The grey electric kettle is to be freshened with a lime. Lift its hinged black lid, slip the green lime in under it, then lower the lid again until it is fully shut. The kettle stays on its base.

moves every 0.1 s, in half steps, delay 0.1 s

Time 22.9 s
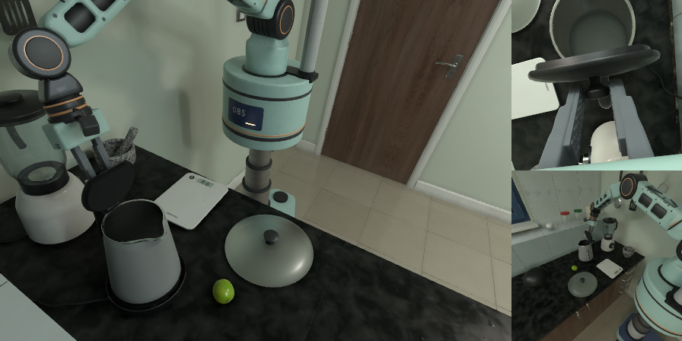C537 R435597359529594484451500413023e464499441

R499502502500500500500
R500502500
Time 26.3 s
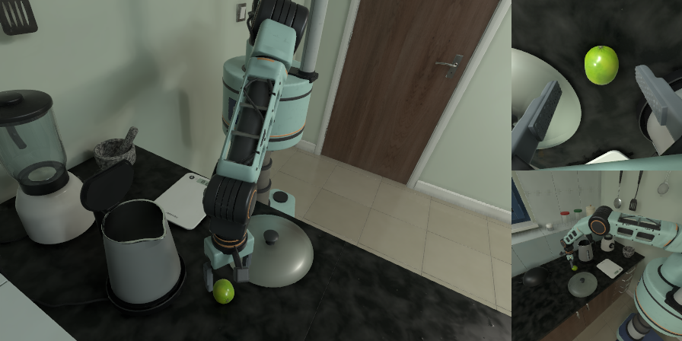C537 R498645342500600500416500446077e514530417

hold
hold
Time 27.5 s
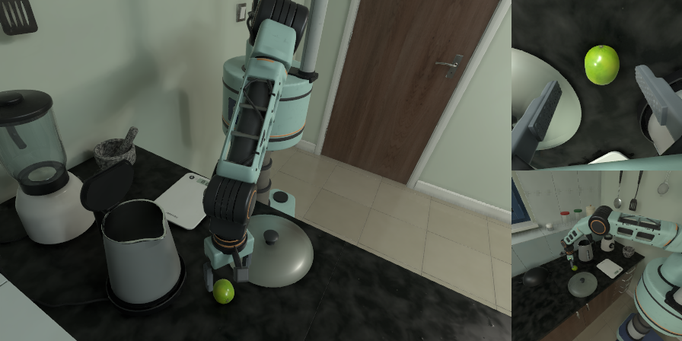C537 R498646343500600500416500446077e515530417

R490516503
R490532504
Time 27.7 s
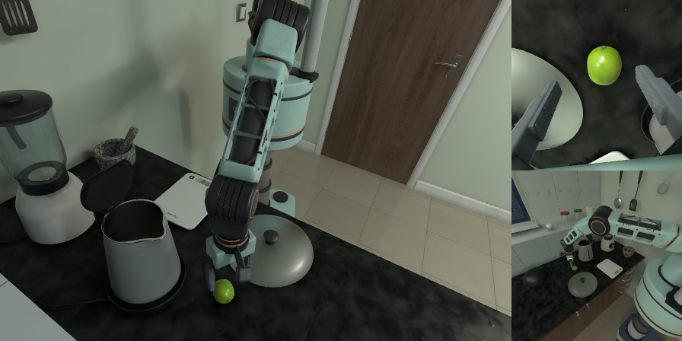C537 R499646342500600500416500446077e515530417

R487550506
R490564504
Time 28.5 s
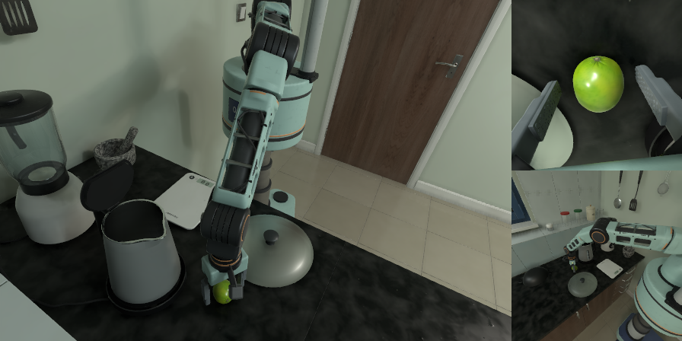C537 R496662344500600500416500446077e512544417

hold
hold
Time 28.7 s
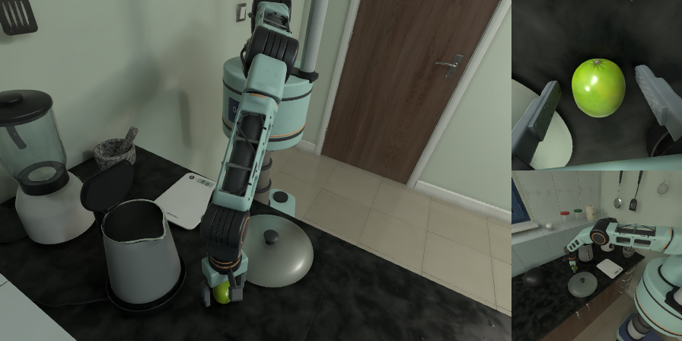C537 R496663344500600500416500446077e512546417

R500500500500500500460
R499500502500500500460
R499500502500500500460
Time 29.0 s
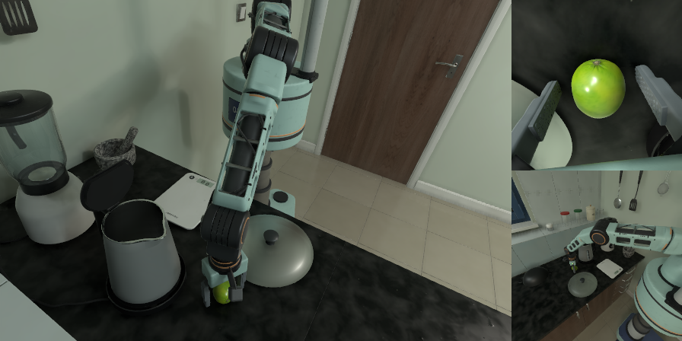C537 R496663343500600500416500446077e512546417

R501500503500500500460
R502498501500500500476
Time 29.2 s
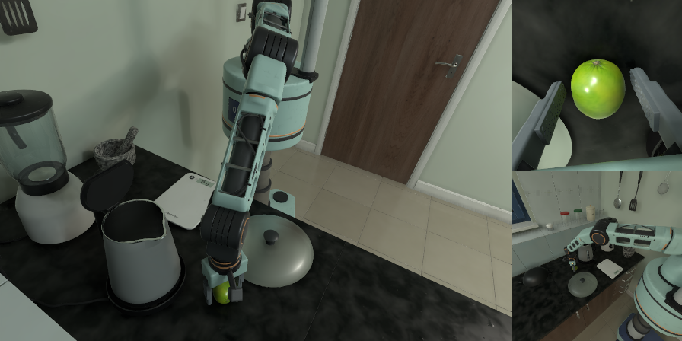C537 R496664343500600500416500446054e512546417

hold
R500498500
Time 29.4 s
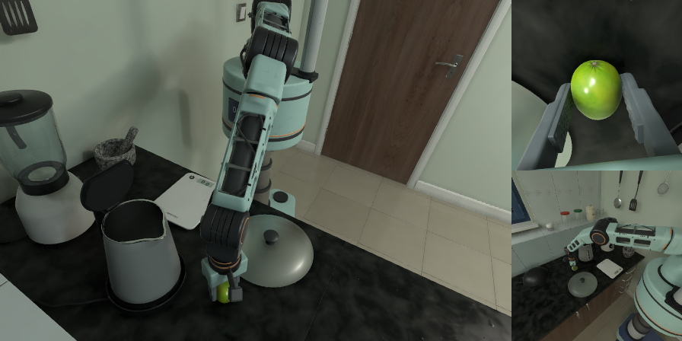C537 R496664344500600500416500446043e512546417

hold
hold
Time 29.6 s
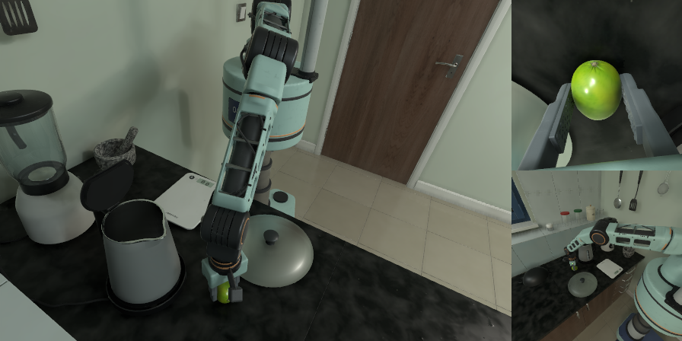C537 R496664343500600500416500446042e512546417

hold
R500490500
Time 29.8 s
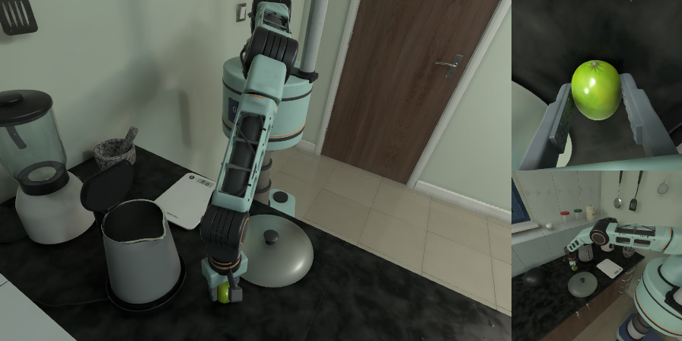C537 R496664343500600500416500446042e512546416

R503474503
R503444503
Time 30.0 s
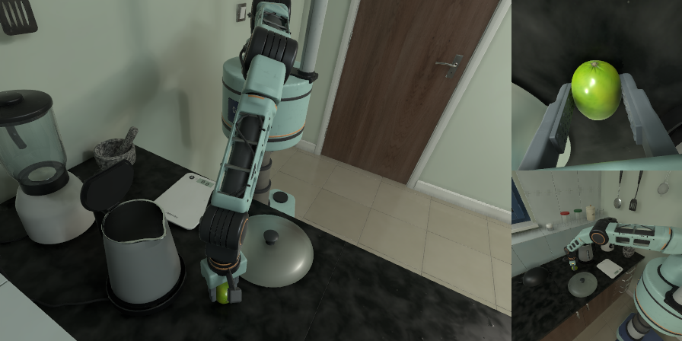C537 R495664343500600500416500446042e512546416

R499412504499498502500e503412503
R488386504501494503500
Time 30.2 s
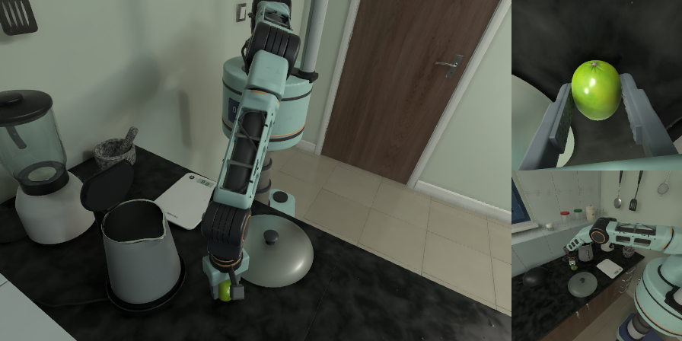C537 R497660344500600500416500446042e513542416

R479368504503488503500
R470360505505484504500
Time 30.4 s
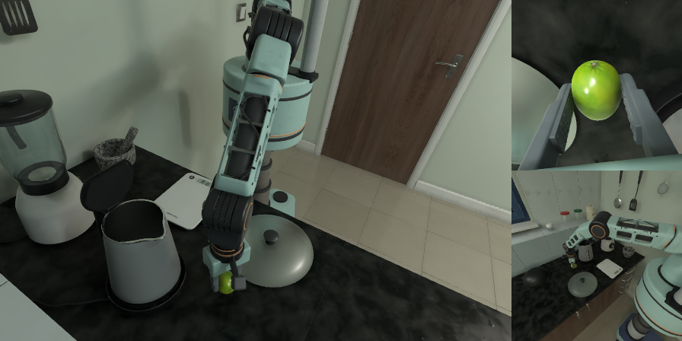C537 R496652344499600500416499445042e513534417

R463358507505478504500
R456362508507474505500
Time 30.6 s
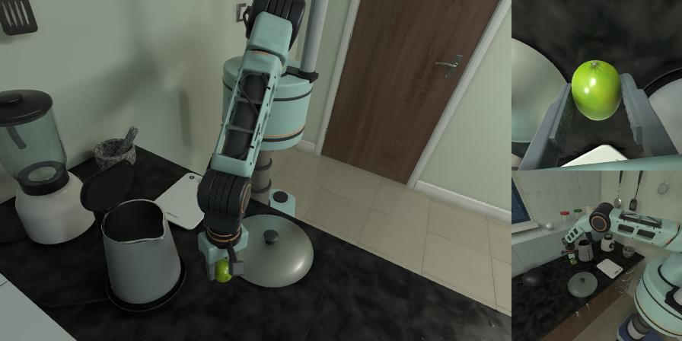C537 R494641344498600500419499442042e512525418

R447366509507470505500
R435372511508470507500
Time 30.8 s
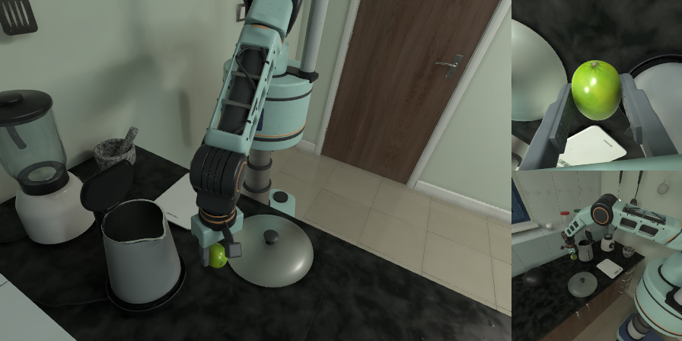C537 R490629345497600502423499436042e511517420

R422378512508468507500
R408392515508470507500
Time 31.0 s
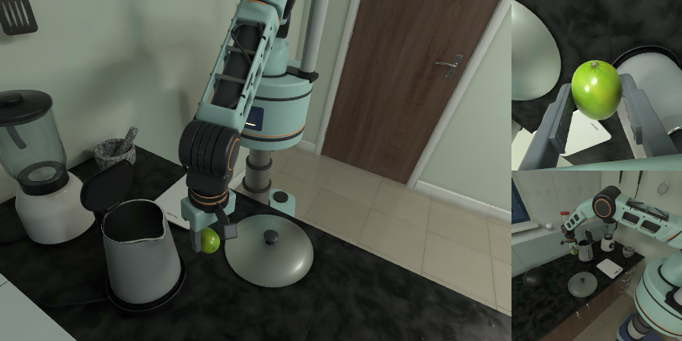C537 R485618345495600503429499430042e510510422

R392406517506470507500
R382430520507472505500
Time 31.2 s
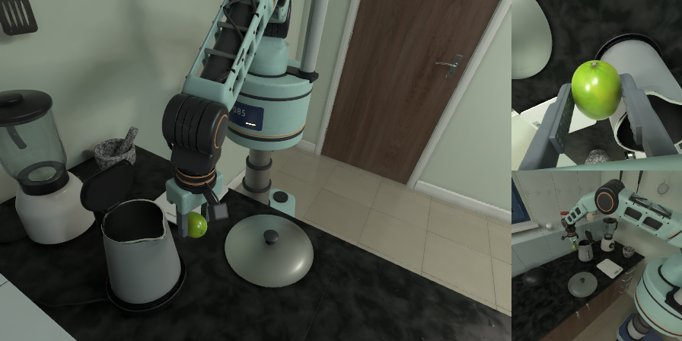C537 R478609346493600505435499424042e507505424

R375458521505474504500
R385486519505478504500
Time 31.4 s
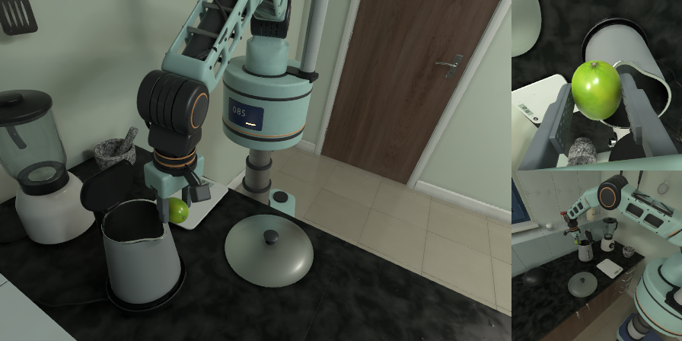C537 R469602348491599506442499418042e503502425

R411504514503484503500
R442510509
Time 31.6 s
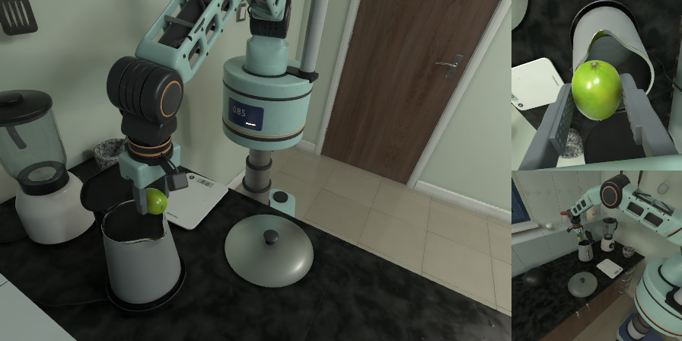C537 R459601350489599506448500415042e497503426

R470506505
hold
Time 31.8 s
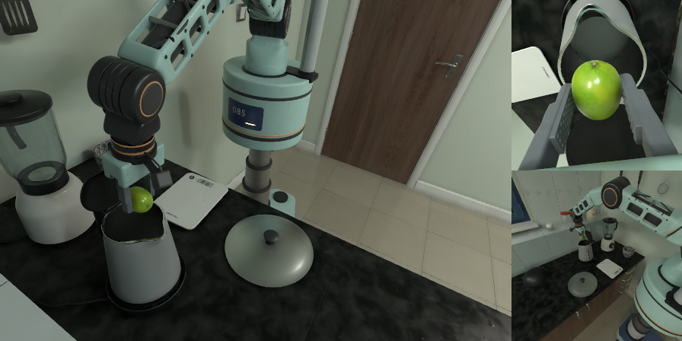C537 R453601350489599507451500413042e494504426

hold
hold
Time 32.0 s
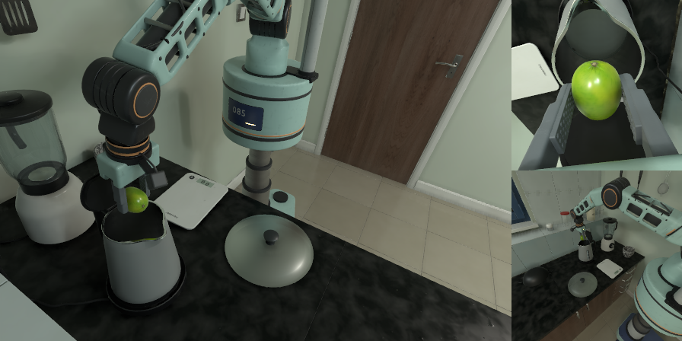C537 R451602351488599507451500413042e493505426

R502498501
R502502501
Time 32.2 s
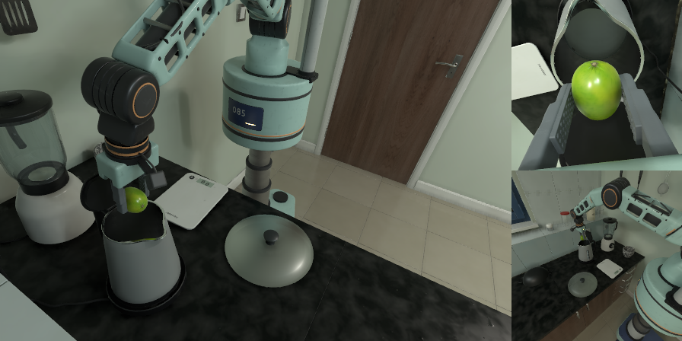C537 R451602351488599507451500413042e493505426

R499514502
R497532503
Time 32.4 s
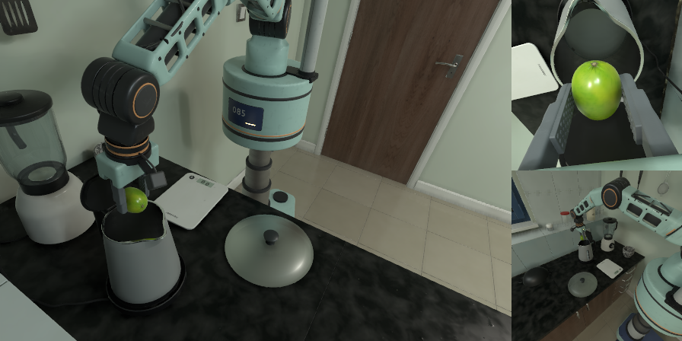C537 R451602350488599507451500413042e493505426

R493560506
R490584509
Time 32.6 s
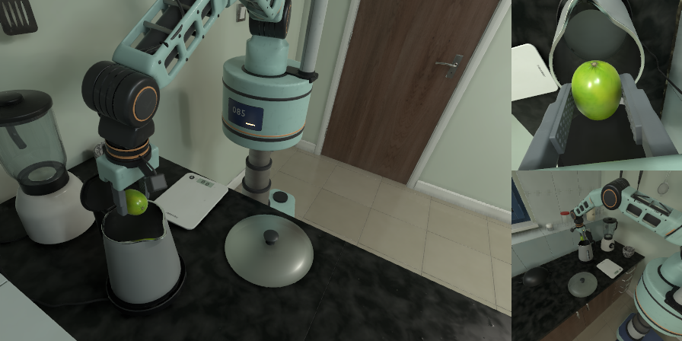C537 R451604350488599507451500413042e493506425

R489600513
R489602513
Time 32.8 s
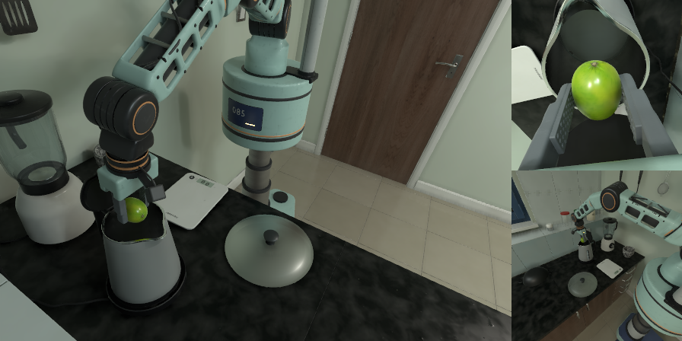C537 R450610351488599507451500413041e492509424

R491598507
R492586503
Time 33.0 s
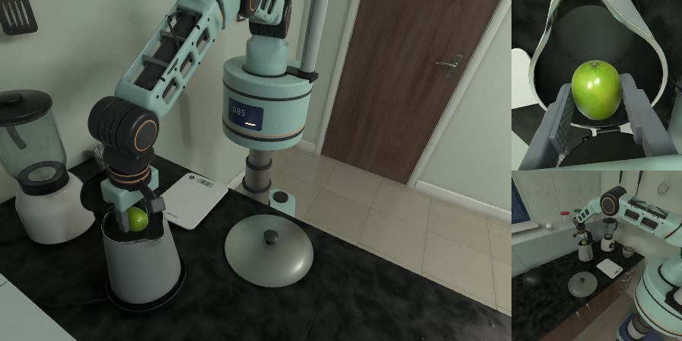C537 R449619352488599507451500413042e491514423

R495570502
R497554503499498502511
